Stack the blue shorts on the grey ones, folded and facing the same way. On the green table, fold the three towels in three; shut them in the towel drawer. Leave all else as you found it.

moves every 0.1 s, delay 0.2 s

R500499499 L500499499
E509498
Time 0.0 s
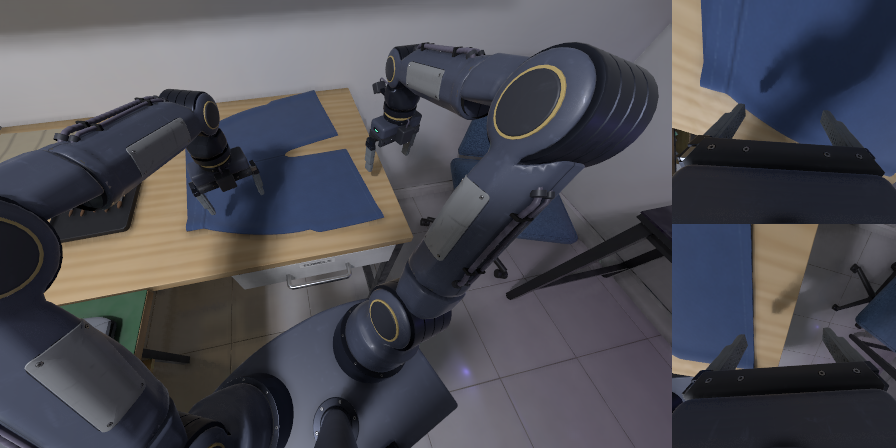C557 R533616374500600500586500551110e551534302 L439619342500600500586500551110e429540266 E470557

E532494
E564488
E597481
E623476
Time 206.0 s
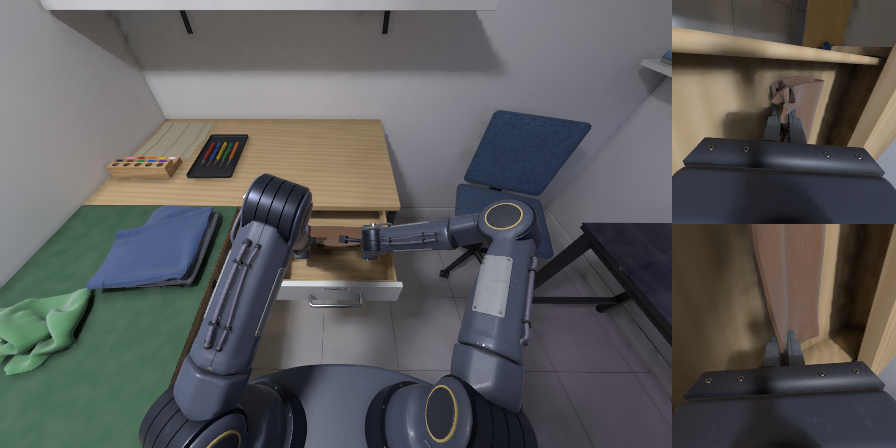C549 R526687387500583556500444583009e583592326 L471687387500583556501444583009e477569317 E500549

hold
hold
R500500501499500500500 L500500501
R500501502498500500500 L500501502499500500500
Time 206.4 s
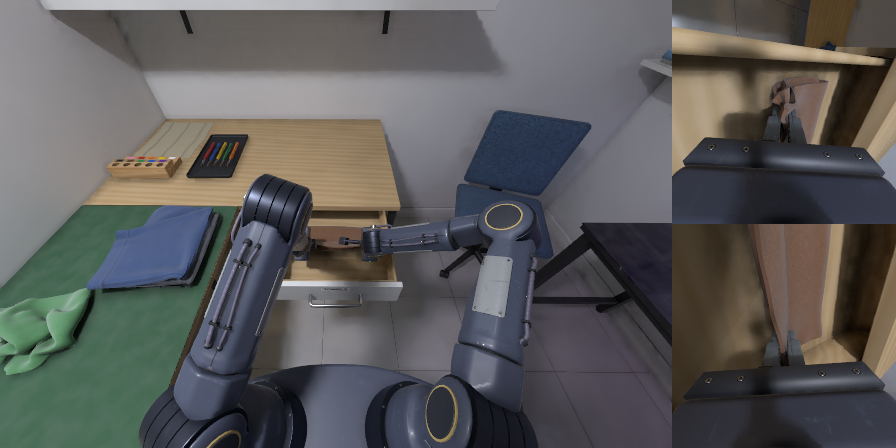C549 R526687386500583556500444583009e583592326 L471687386500583556500444583009e476569317 E500549

R500502502498500500500 L499502503497500500500
R499501503498500500500 L499501503
R500500506498500500500 L500501506498500500500
R500500509498500500500 L500500509498500500500
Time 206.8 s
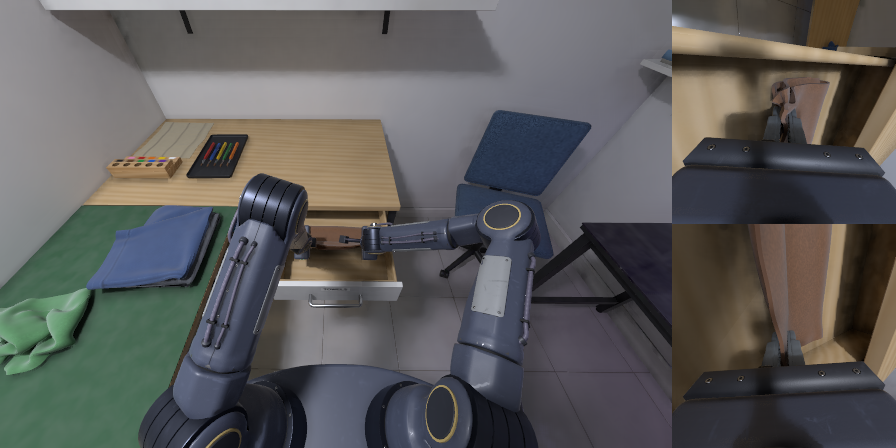C549 R526688387500584554500446584009e582592326 L471688388501584554500446584009e474570318 E500549

R500500510498500500500e497506503 L500499511498500500500
R500499511498500500500e497506503 L499499511498500500500
R500498511498500500500e496504503 L500500510498500500500
R500499511498500500500e496504503 L499499510498500500500
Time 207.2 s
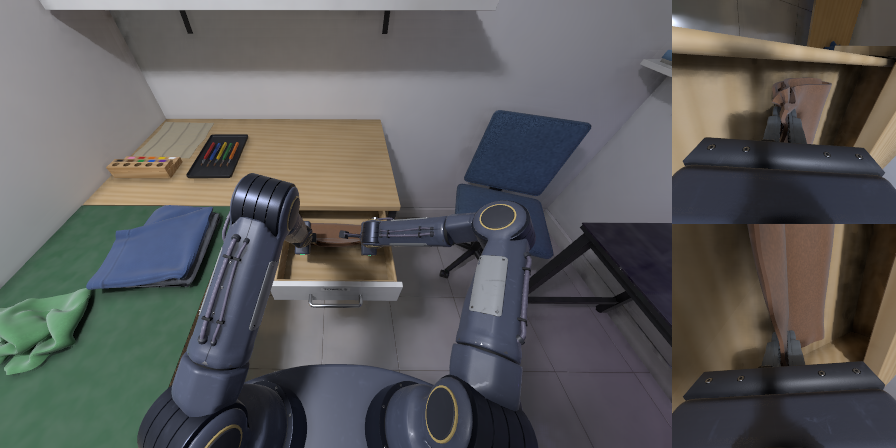C549 R526688391500586552500448586009e581593327 L471688391500585552500448585009e471571320 E500549

R500499510498500499500e495506504 L500499510498500500500
R500499510498500499500 L500499511498500500500
R500499510498500500500 L500500511497500500500e486508507
R500499510498500500500 L499499510e486508507
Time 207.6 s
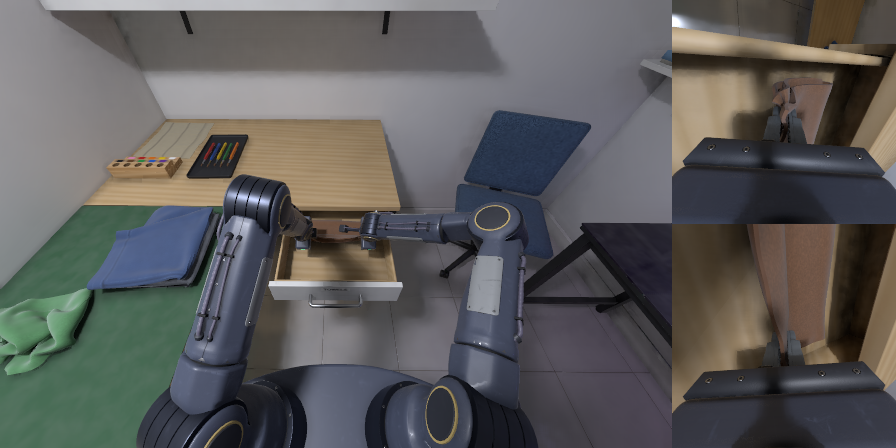C549 R526689396500587549500451587009e580596328 L471689397501587549500451587009e466573322 E500549

R500499506 L499499506e491505504
R500499501 Le497502502
hold
hold
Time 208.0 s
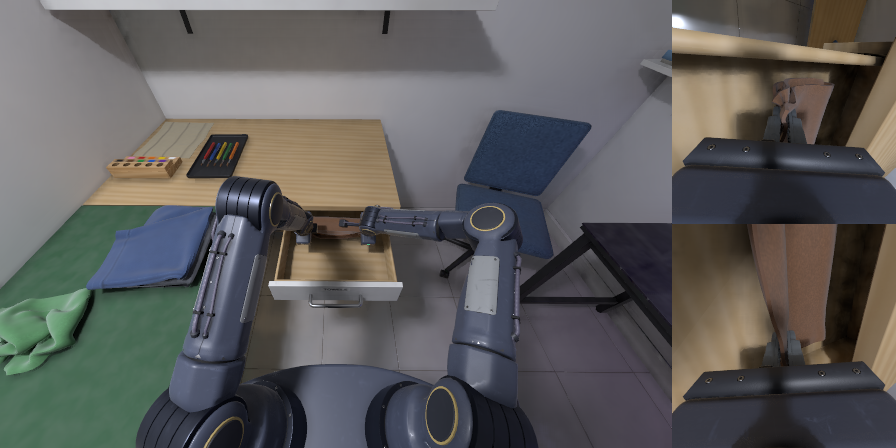C549 R526688400500588548500452588009e578597329 L471688400501588548500452588009e462575324 E500549

hold
R500500497497500500515 L499499497497500501514
R500500495495500500516 L499499495495500501516
R500499494495500500500 L500499494495500500500
R500499493495500500518 L500499493495500499519
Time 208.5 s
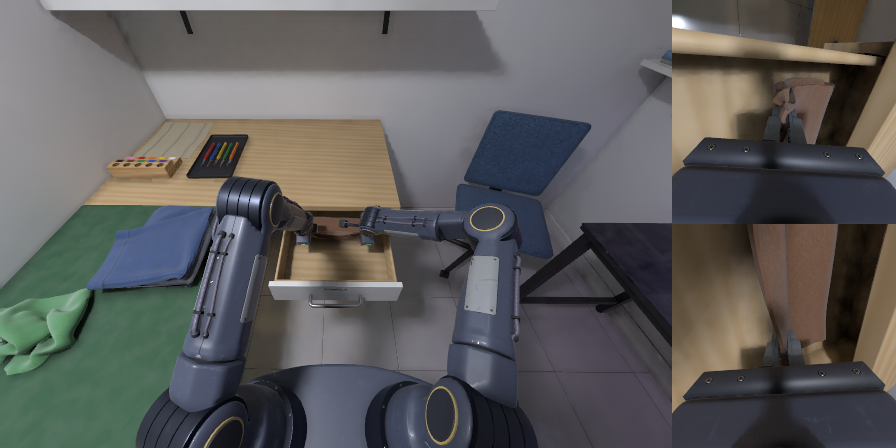C549 R526689400500588547500453588009e578597329 L471689400500588547501453588009e462575324 E500549

R500499493495500500500 L500499494495500500500
R499499494495500500512 L500499494495500500513
R499499494495500500500 L501499494495500500500
R499499493495500500500 L500499493495500500500
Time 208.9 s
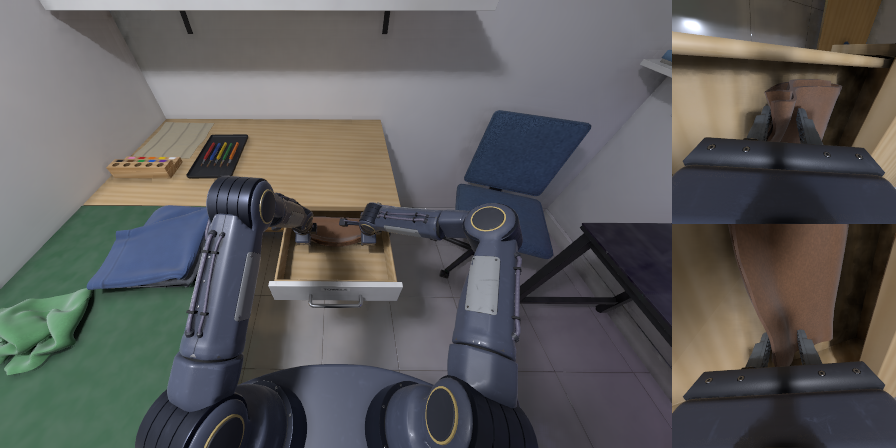C549 R526689397500592540500460592037e579597329 L471688398500592540500460592037e459575325 E500549

R500499490495500500500 L499499490495500500500
R500499487495500500500 L500499486495500500500
R500498485495500500500 L500499484495500500500
R500498484494501500500 L500499485494500500500
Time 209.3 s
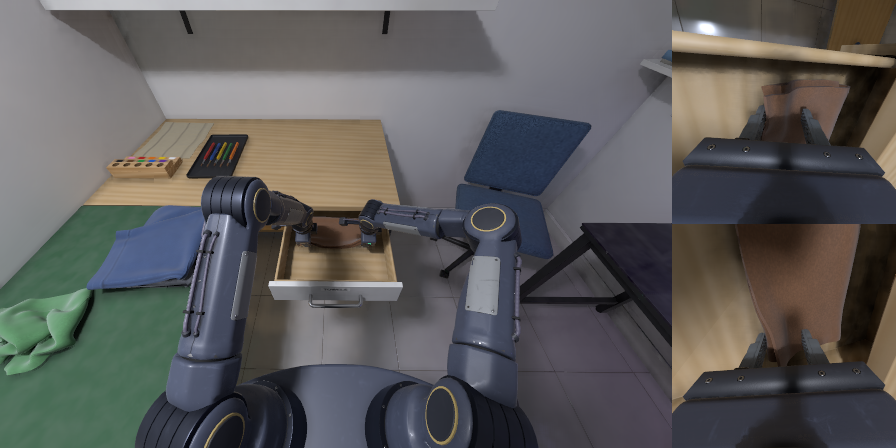C549 R526689394500594533500467594049e579597329 L471688395500594533500467594050e456574325 E500549

R500499484494500500500 L499499485494500500500
R499499485494500500500 L500499485494500500500
R499498485494500500500 L500498484494500500500e493499500
R500496484494500500500 L500496484494500500500e492497499
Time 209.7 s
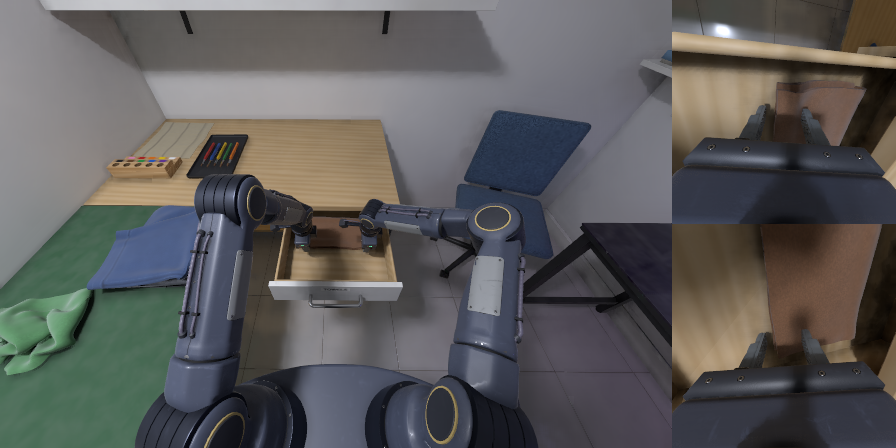C549 R526688389500597526501474597049e580596328 L471688389500597526500474597050e455573324 E500549

R500484483495500500500 L499485483495500500500
R500472483496500500500e507486493 L499472483496500500500
R503467484497500500500 L496466484497500500500
R507468486 L493467486
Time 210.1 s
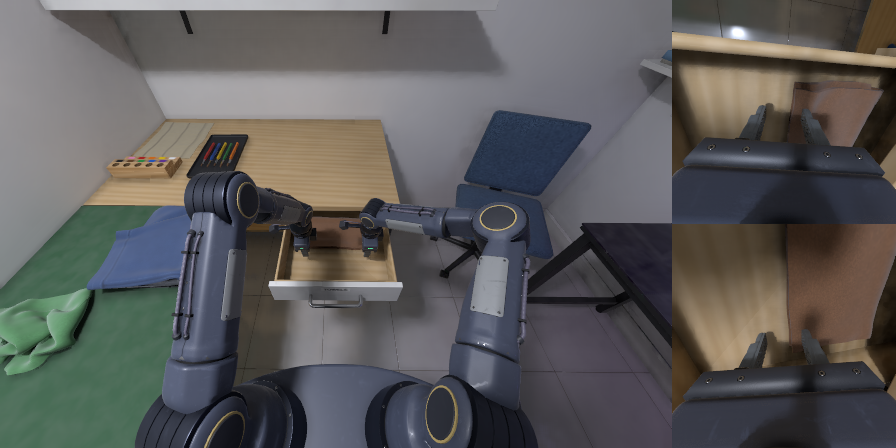C549 R526687382500599517500483599049e581594327 L471687382500598517500483598050e452569322 E500549

R508467488 L491467488
R509467488 L491467488
R508468488 L491468488
R509468487e510483485 L491468488
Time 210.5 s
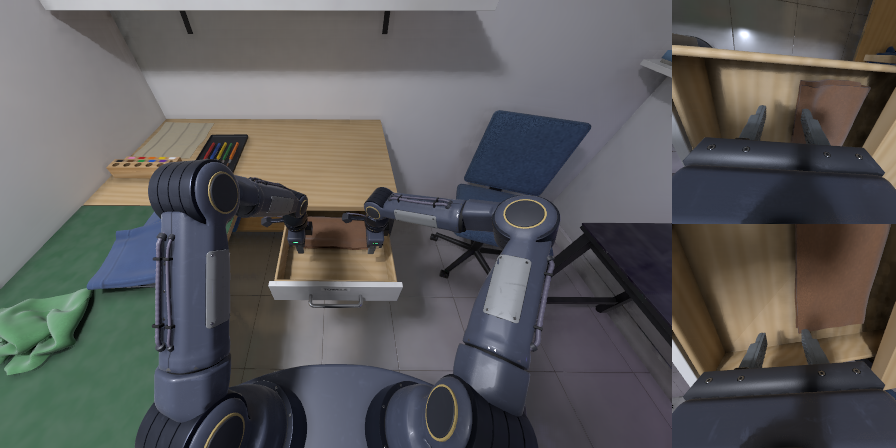C549 R528672376500599514500486599049e586585322 L468671376500599514501486599050e448559314 E500549

R508468487e510484485 L491468488
R509468487500500500505e509483483 L490468487500500500505
R512471487499500500500e509483482 L487471486499500500500
R515475486e510486482 L484475485498500500504
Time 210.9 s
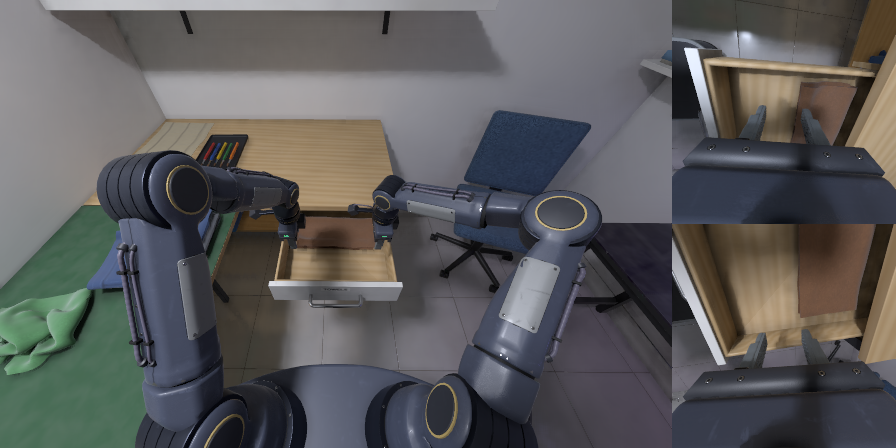C549 R532658371500599514500486599049e590576315 L465658371500599514501486599050e443550305 E500549

R516476485498500500500 L483477486
R517477484 L483477485498500500500
R517476484498500500500 L482476485
R517476484498500500503 L482476484498500500504
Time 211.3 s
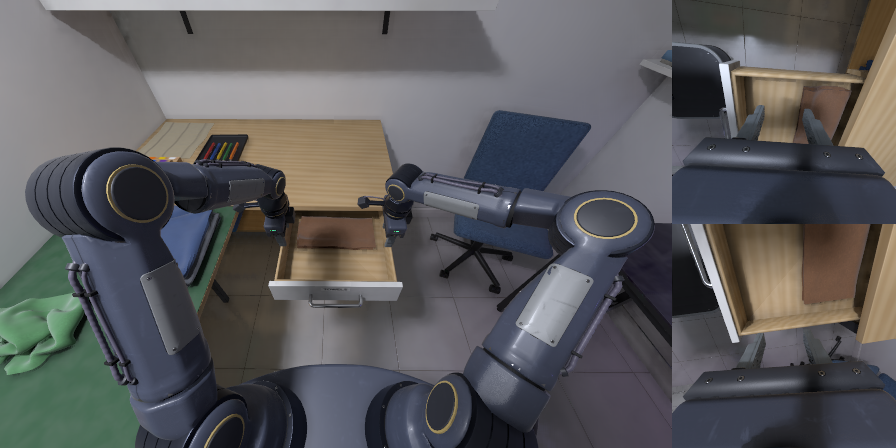C549 R538646365500599513500487599054e595569306 L459646365500599513501487599055e438544296 E500549

R517476485498500500500 L482477484498500500500
R516478486498500500500 L483478486498500500500
R510487490 L489486491
R503495496
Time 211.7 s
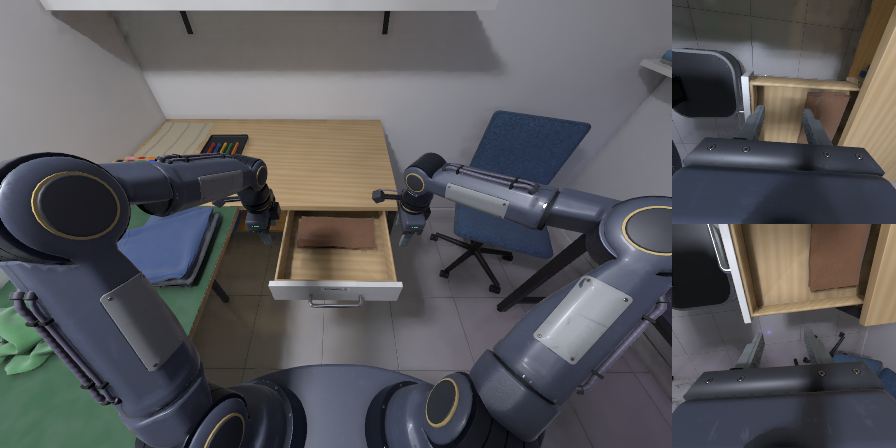C549 R545638360500599511500489599057e598562296 L452638360500599510501490599054e432540287 E500549

hold
hold
R500500499
hold
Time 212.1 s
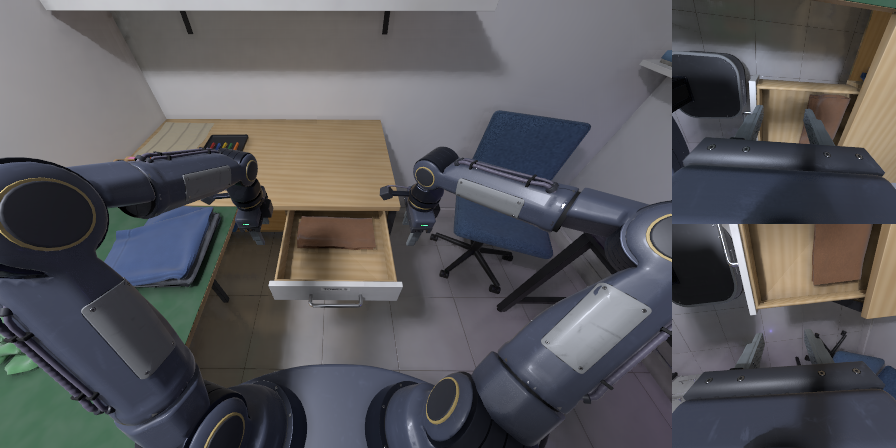C549 R548633357500600509500491600057e599560293 L448633357500600509501491600058e431539284 E500549

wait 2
B500500501
B501501506
B502502513
B502503520
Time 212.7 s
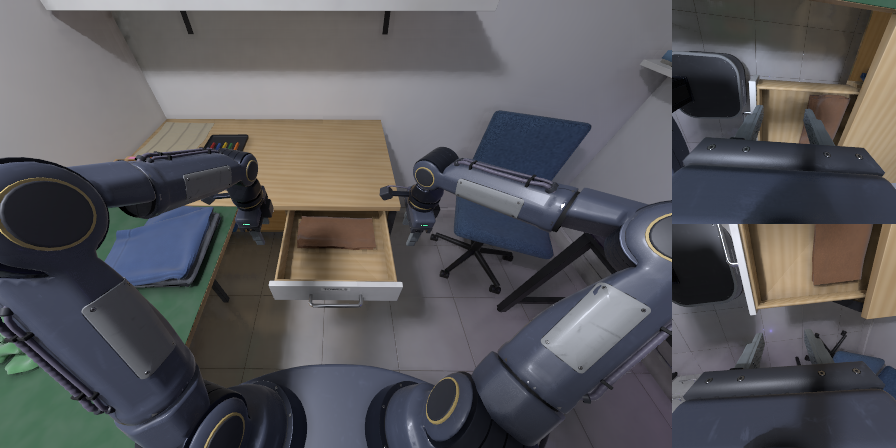C549 R548633357500600509500491600057e599560293 L448633357500600509501491600058e431539284 E500549

B503503526
B504504533
B505505540
B505507546
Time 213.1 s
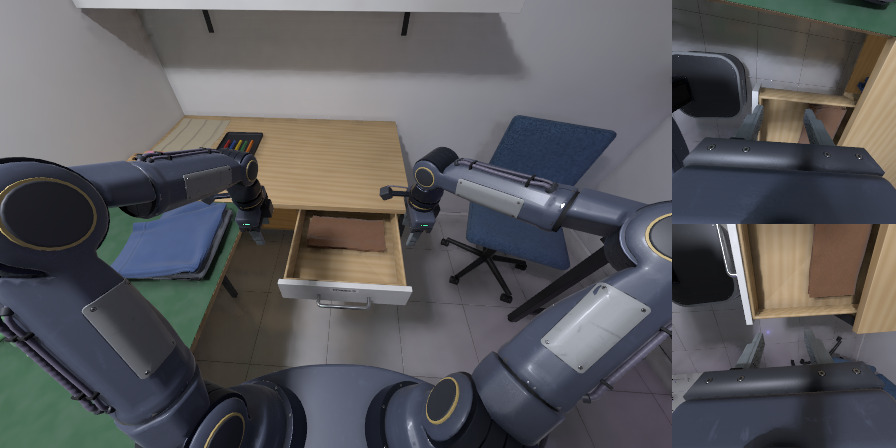C549 R548633357500600509500491600057e599560293 L448633357500600509501491600058e431539284 E500549

B506508552
B507508556
B507508561
B508509566
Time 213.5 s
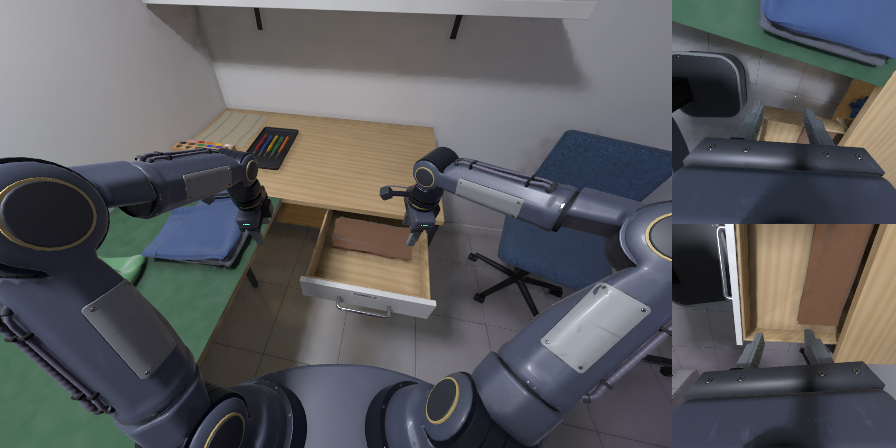C549 R548633357500600509500491600057e601560291 L448633357500600509501491600058e432539285 E500549

B508510571
B509511574
B509511578
B509511580
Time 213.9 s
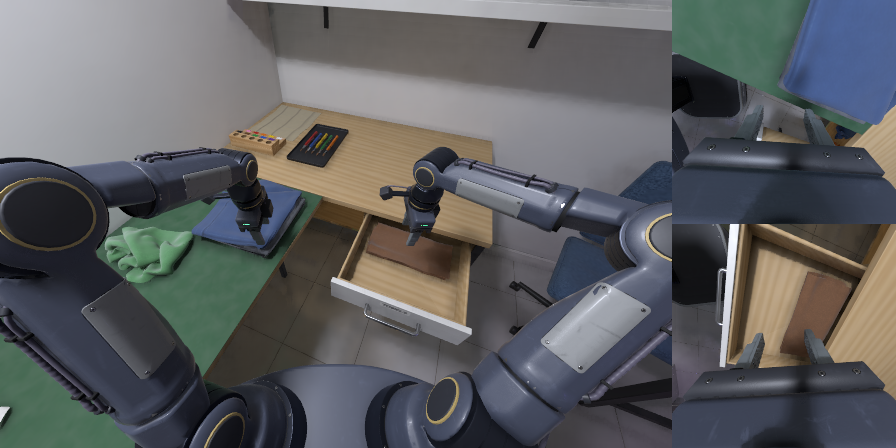C549 R548633357500600509500491600057e601560289 L448633357500600509501491600058e433539285 E500549

B509511582
B509512584
B510512586
B510512584
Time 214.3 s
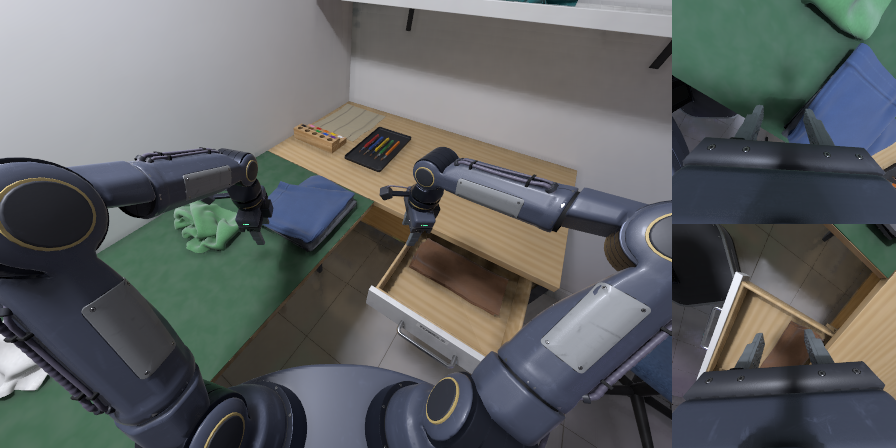C549 R548633357500600509500491600057e599560293 L448633357500600509501491600058e431539284 E500549

B510512585
B509512584
B509512584
B509512580
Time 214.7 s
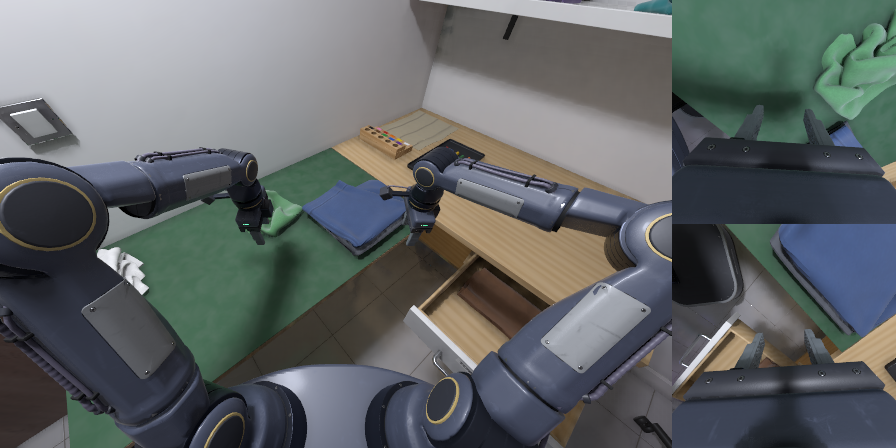C549 R548633357500600509500491600057e601560289 L448633357500600509501491600058e433539285 E500549

B509511580
B509511578
B509510572
B508510570
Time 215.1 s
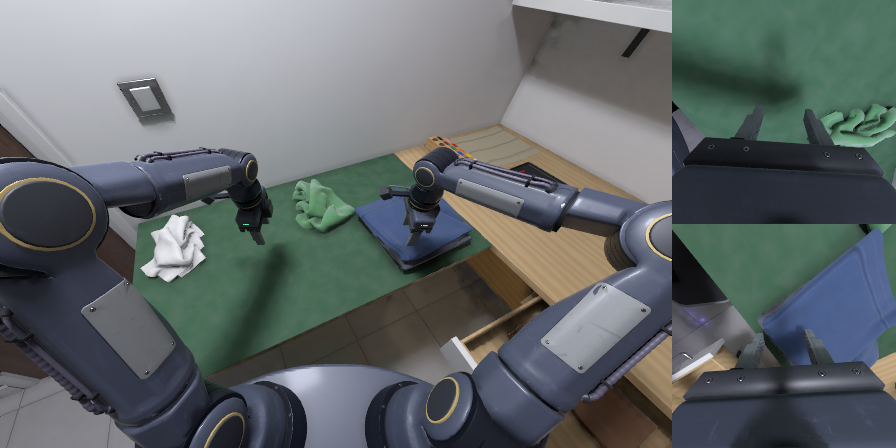C549 R548633357500600509500491600057e599560293 L448633357500600509501491600058e431539284 E500549

B507509566
B507508559
B507508555
B506507550
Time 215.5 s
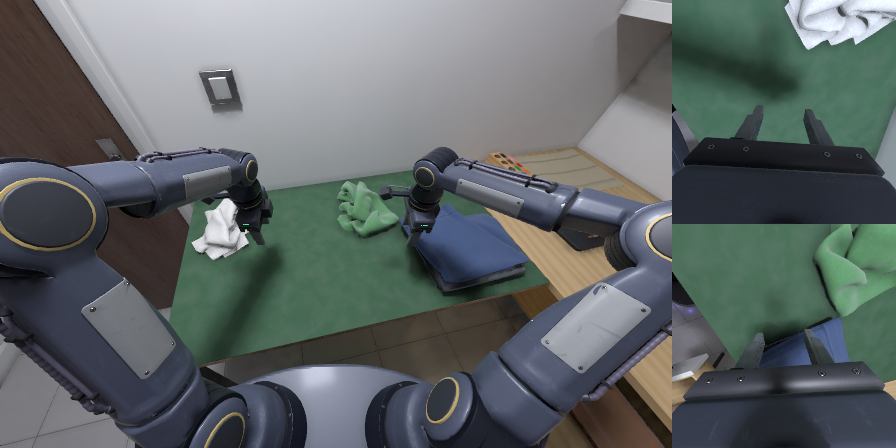C549 R548633357500600509500491600057e601560290 L448633357500600509501491600058e432539285 E500549

B505506544
B504505538
B504504531
B503503524
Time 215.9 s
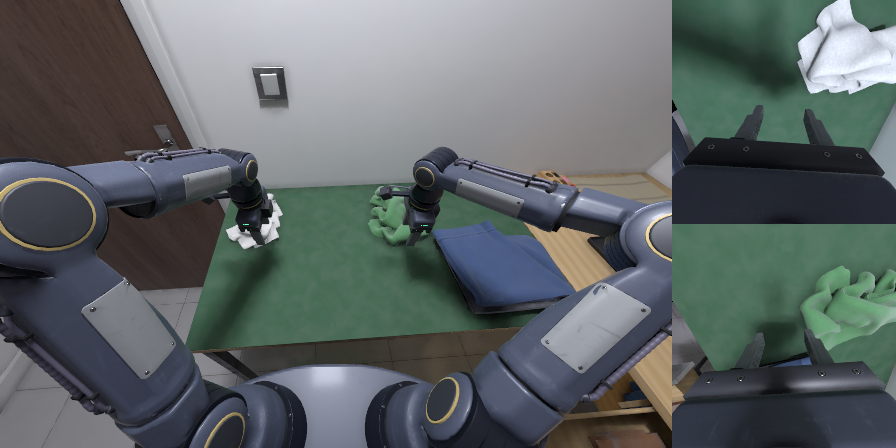C549 R548633357500600509500491600057e600560291 L448633357500600509501491600058e432539284 E500549

B502502517
B501502511
hold
hold
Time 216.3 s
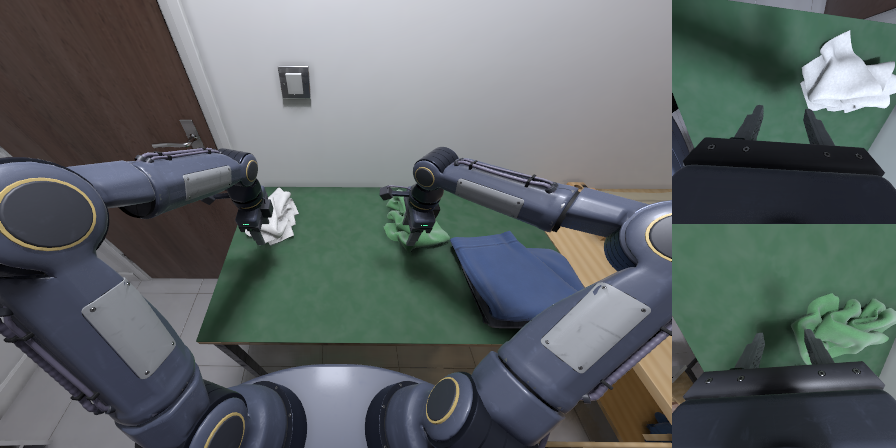C549 R548633357500600509500491600057e599560293 L448633357500600509501491600058e431539284 E500549

hold
R506497493500502501500 L512501504499506500500
R511494486501504502500 L523503508499513501500
R514492484501505502500 L529504510499515501500
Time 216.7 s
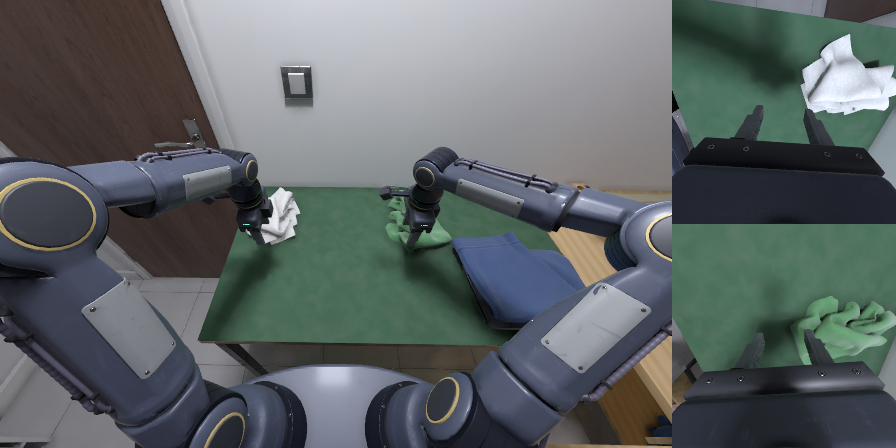C549 R549633356500600509501491600057e599560293 L449633357500600509501491600058e431539284 E500549

R513492484501505502500 L528503510499515501500
R513493484501505502500 L527503510498515500500
R513493484501505502500 L528504510498515500503
R513493484501505502500 L527504510499515501500
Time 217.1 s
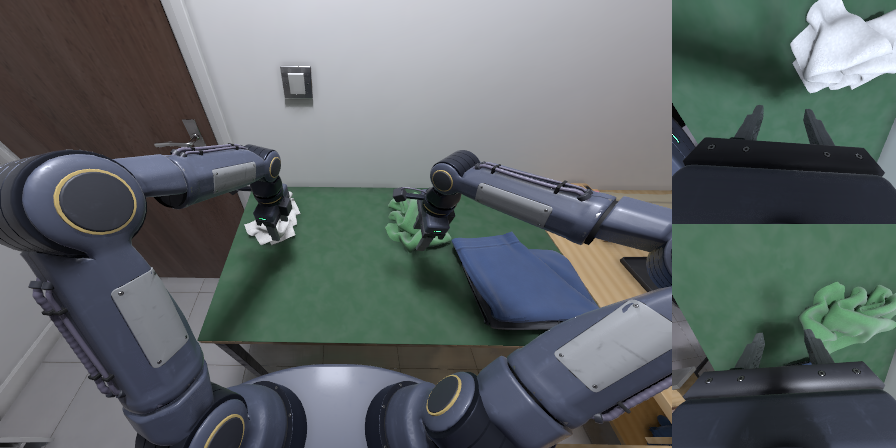C549 R554630350497599511508490599057e601555283 L461635362501600506524494597058e435541291 E500549

R514492484501505503500 L528504510499515501500
R514492484501505503500 L528503510499515500500
R514493484501505502500e493489473 L528503510499515500503
R513493484501505502500 L527503510499515501503
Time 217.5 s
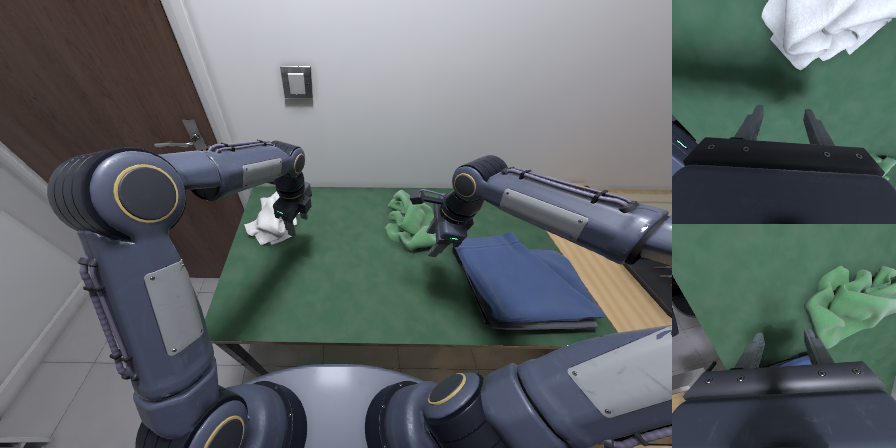C549 R560628344495599512515488598057e600550271 L471636366501600504542496591058e441545299 E500549

R513492484500505502500 L526504510499515501503
R513491483501505502500 L527504510498515500503
R513493483501505502500e452474476 L527504510499515500495
R511494485500505504500e438473487 L527504509500515500500
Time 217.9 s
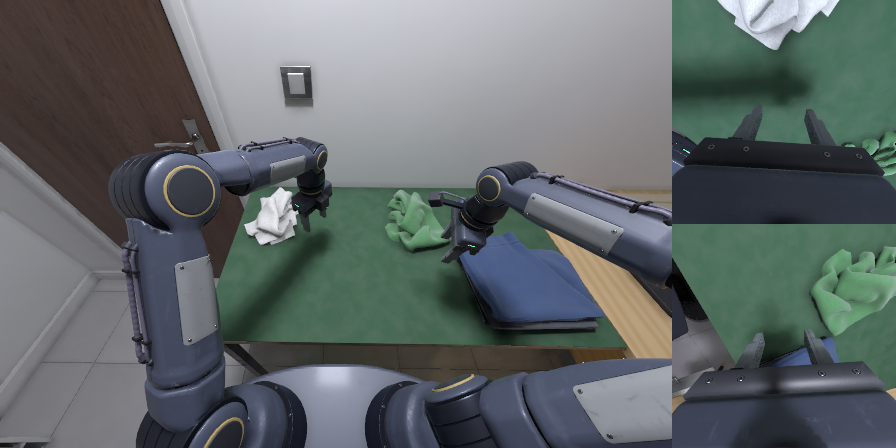C549 R566624337492599514524488596057e594544259 L485638372500600501564499577061e447551306 E500549

R509493488500505506500e443480494 L528504509500515500500
R507491489501504506500 L527505508500514500500
R508492489500504506500 L528505507500515500500
R508492488500504507500 L528505508501515500500
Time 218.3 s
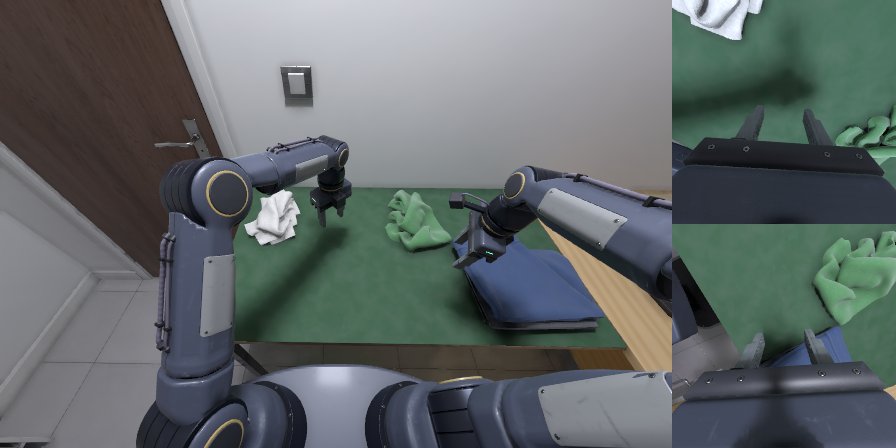C549 R571622332487598516532489594057e571533251 L497640376500600500579500561056e455557313 E500549

R508492489500505507500 L528505508501515500500
R508492489500505506500 L527505507500515500500
R508492489500504506500 L528506507500515500500
R507493489500504506500 L527505508501514499500
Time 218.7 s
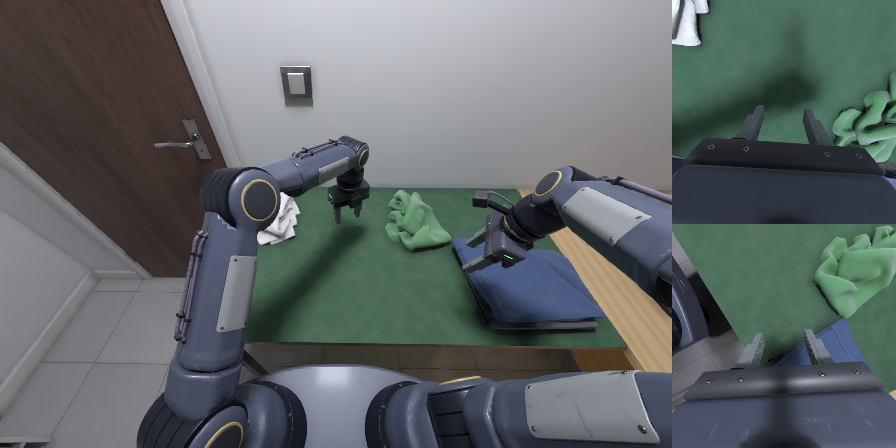C549 R575618328479596517539492592057e563532250 L509643380500600500591500541056e463564318 E500549

R508493489500504506500 L528505508501515499500
R508492489500504506500 L527505508500515500500
R507492489500505507500 L528505508500515500500
R507493489500505506500 L527505507500514500500
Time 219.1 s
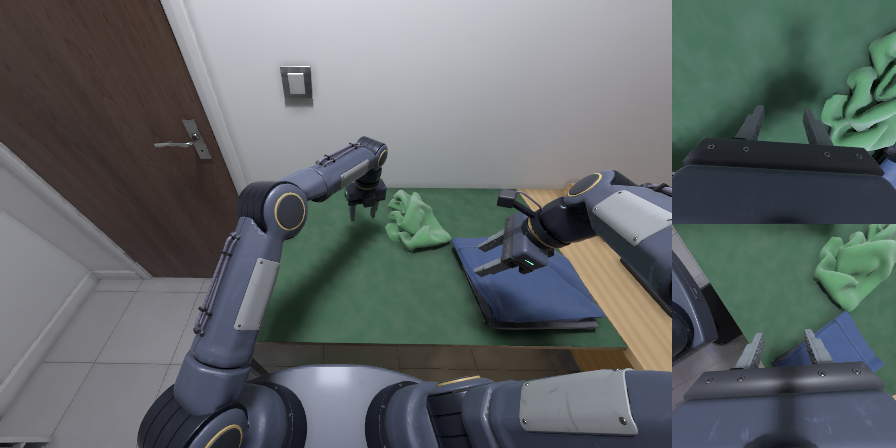C549 R578616324472594519544495590057e559531249 L520645383500600500597500523056e472574321 E500549

R507493490500504506500 L525505507501513500500
R504495493 L516503504501509500500
R501498497500501501500 L505501501
L499499500
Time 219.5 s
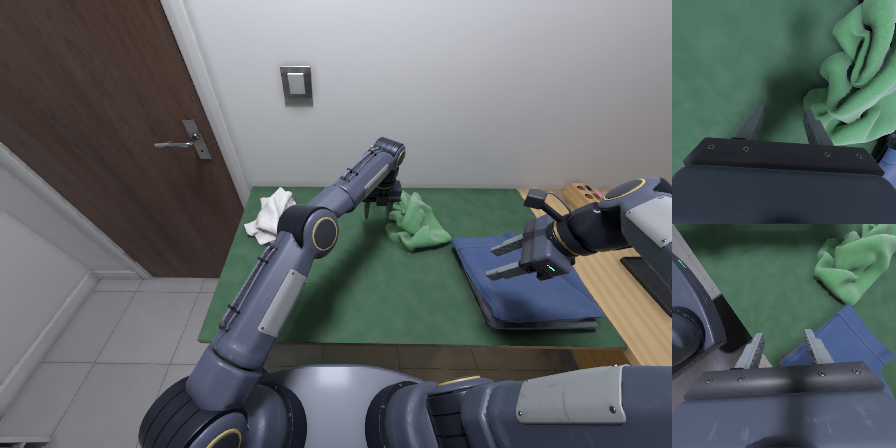C549 R581613320465591521550500586057e558531249 L531648387500600500600500502056e486589323 E500549

hold
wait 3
R498499498 L498498499
hold
hold
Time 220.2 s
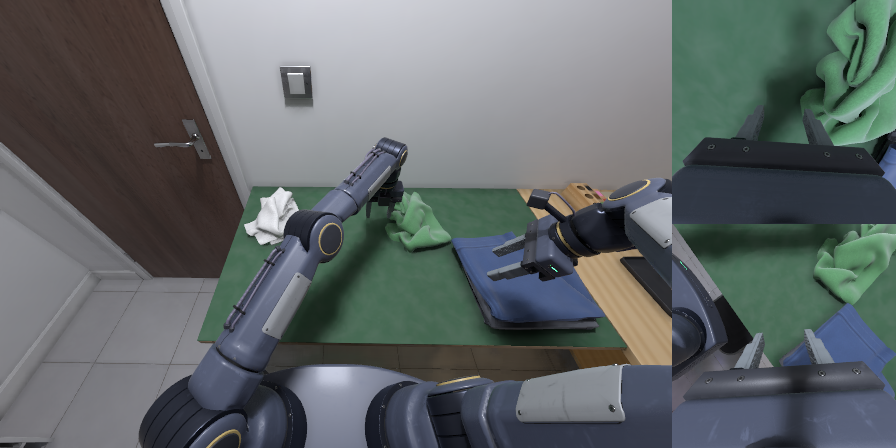C549 R582612320464591521551500586057e558531249 L533648387500600500600500499056e488593323 E500549

hold
R496501505500498499500 L490497495500503499500
R493504510500497497500 L481495491501505499500
R492505511500497496500 L477494489502505499500
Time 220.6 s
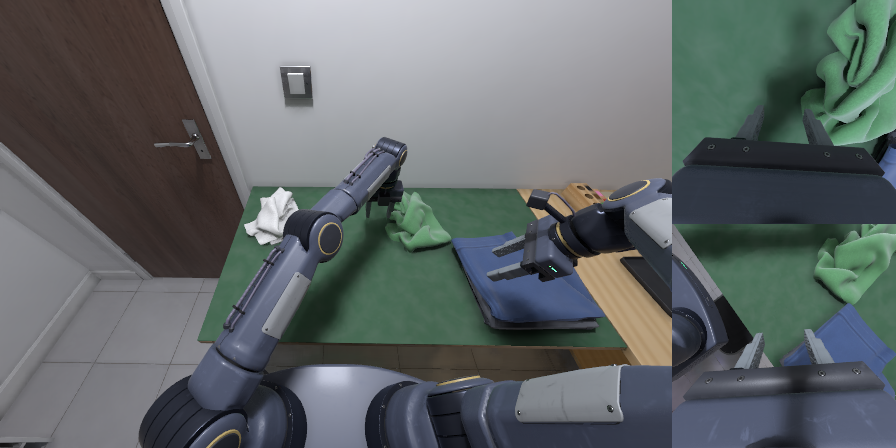C549 R582612319464591521551500586057e558531249 L533648387500600500600500499056e488592323 E500549

R492506514500496495503 L475494486502507498500
R490508518500495494500 L469492483502509498500e459463493
R488510521500494493500 L464490482502509498500
R487510522500494493500 L462490480502510498500
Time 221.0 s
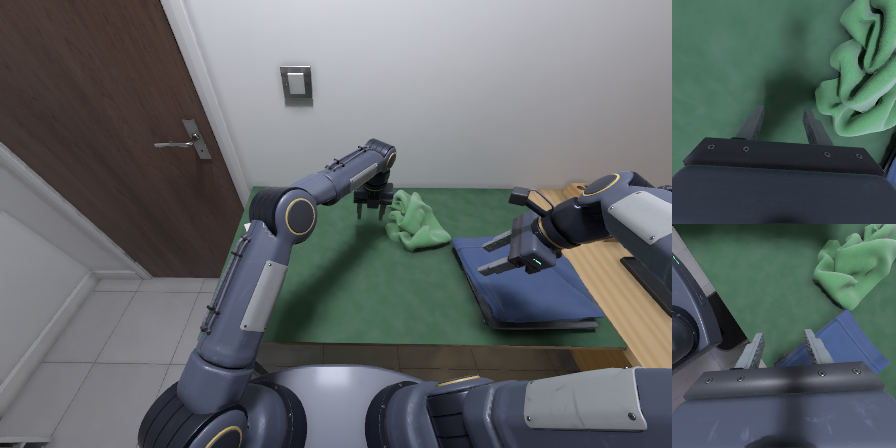C549 R579615325468593519547498588057e563532249 L524646383502600503600499490056e474575321 E500549

R488509521500494493494 L463491480502510498500
R488508522500494493500e552519513 L463491480503510498500
R488508522500494493493e552524519 L463491481502510498500
R488509523500494493500 L463491481502510498500
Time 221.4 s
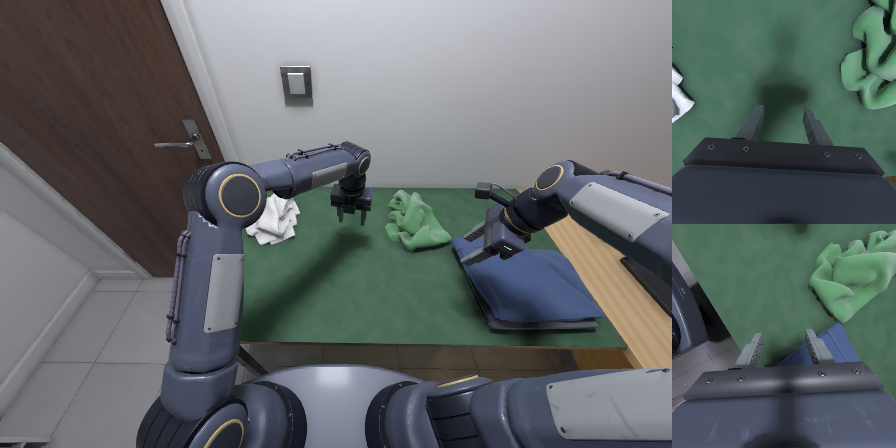C549 R575619333474595516539495592060e578535252 L511643376505600506597496478056e456560316 E500549

R487510523500494493500 L464492482502510498500
R488509522500494493500 L463491481502510499500
R488509521500494492500 L462491481502510499500
R488509522500494492500 L463491481503510498500
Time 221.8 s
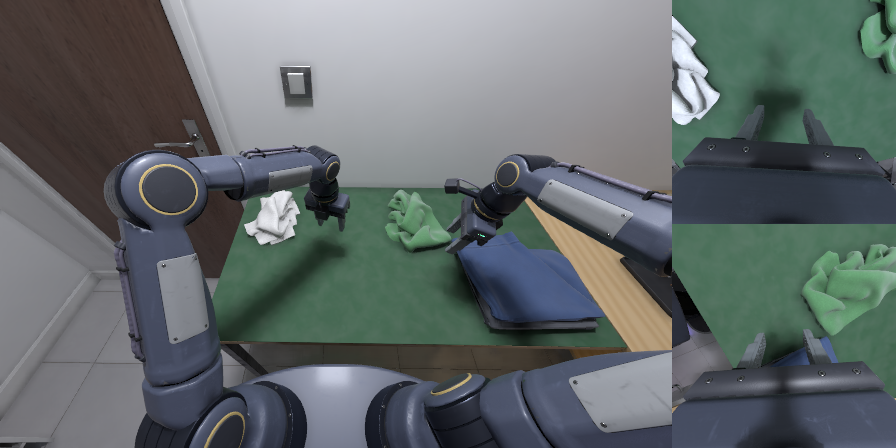C549 R569624344484598513528492596053e596545263 L493639368510599509592495462056e440552307 E500549

R487512523499495494500 L466490479504510497500
R485516525498495496503 L470488476505510496500
R483519527498495498500 L472488474507510495500
R483520527498495498500 L474488474508511495500
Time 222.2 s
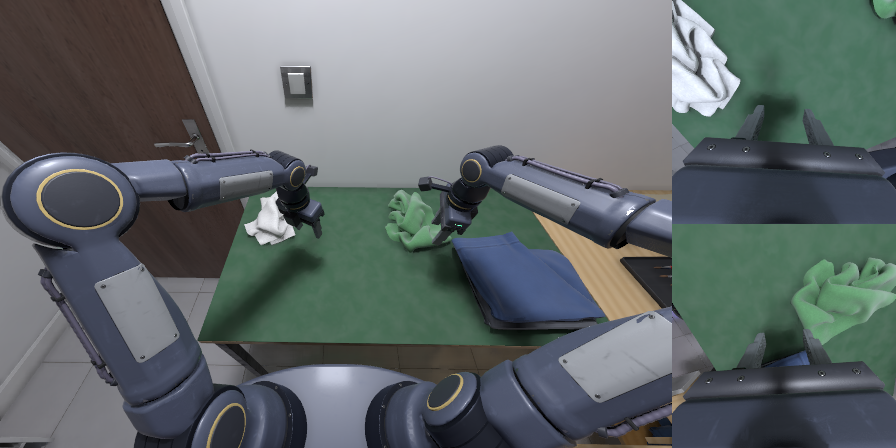C549 R564628354493599511519490598053e600553278 L478635359514598512585494448056e427545294 E500549

R484520527498496498500 L474487473508511495500
R483520528497496498503 L473487473507511494500
R483520527497495498495e488527539 L473487473507511494500
R483520527498495498500 L474487474508511495500
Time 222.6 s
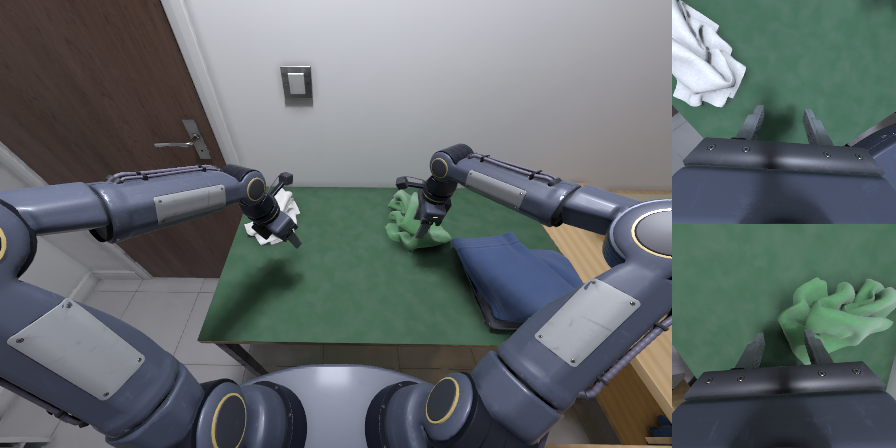C549 R557637367495600507512494599056e599562296 L467630348524595521575495434056e418540274 E500549

R484520527498496497500 L474487473508512495500
R483520528498495497504 L473487472508512495500
R486524524498496498500 L479490478506509496500
R494530514 L491495489503505498500
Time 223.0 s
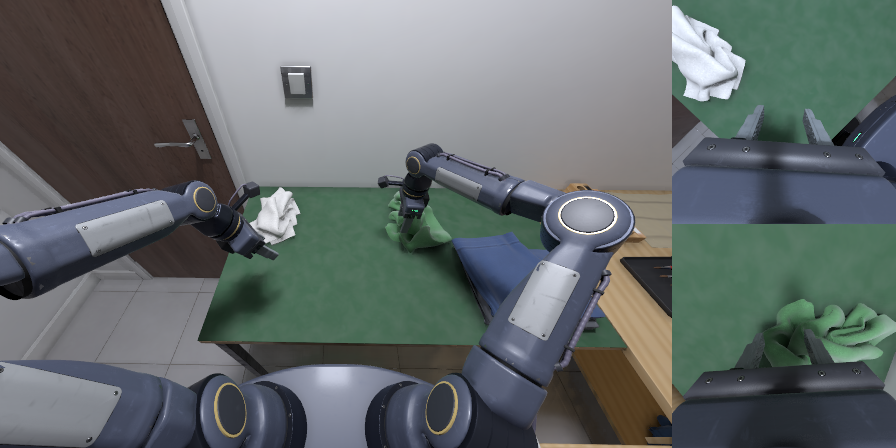C549 R550646379498600502505498600055e592573312 L455624337536590526563498422056e419536253 E500549

R499529506
R501519501
R500510499
R500508499
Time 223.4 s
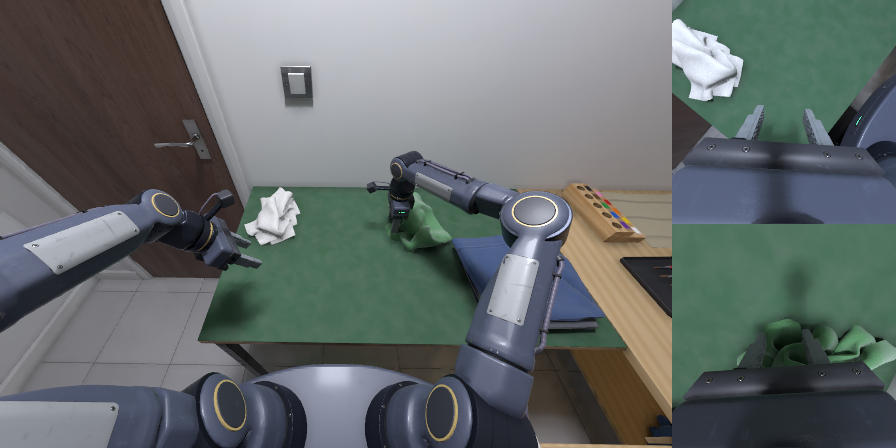C549 R546658386500600499501501600051e586582321 L450622331541587528556500417056e423535245 E500549

R500509499
R501509499e503508502
R500507499
hold
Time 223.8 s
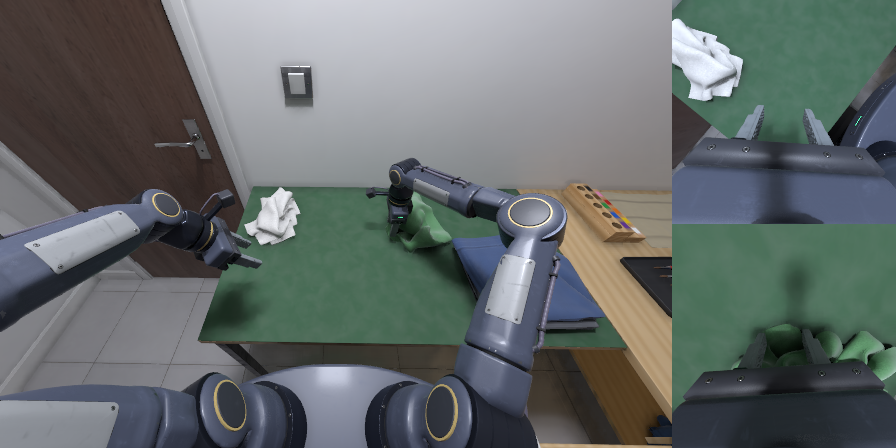C549 R546663386500600500501500600051e586584322 L450622331541587528556500417056e423535245 E500549

R500500499
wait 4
L501499499
hold
hold
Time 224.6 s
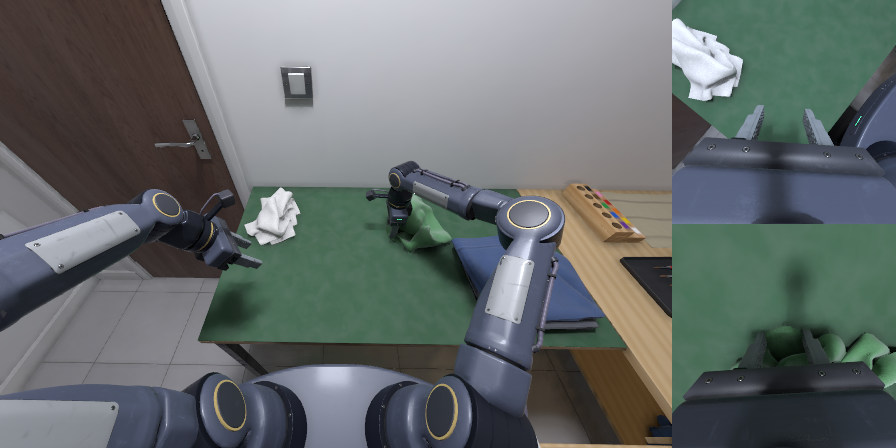C549 R546665386500600500501500600051e587586322 L450622331541587528556500417056e423535245 E500549

L501500499
hold
hold
R500501499
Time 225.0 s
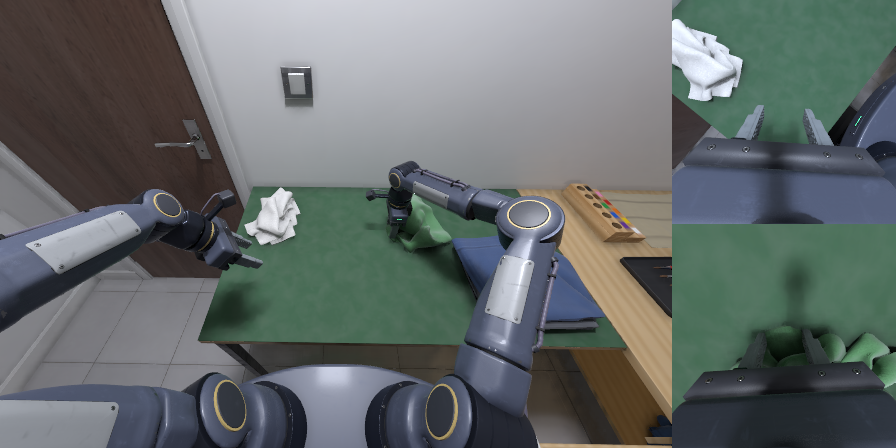C549 R546665386500600500501500600051e587586322 L451622331541587528556500417056e423535245 E500549

R500502499
hold
hold
R500502499500500500494
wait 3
R500501499
hold
